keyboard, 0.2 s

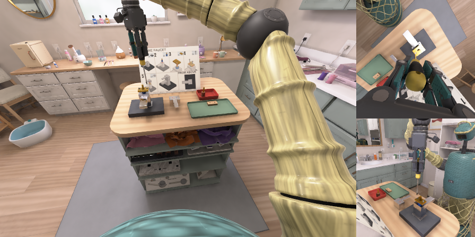R -176 144 636, 0 100 0, -68 0 73, 31. Base. Camera 463, -1 65 76, 100 2 0

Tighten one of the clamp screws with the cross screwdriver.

> q23 x10
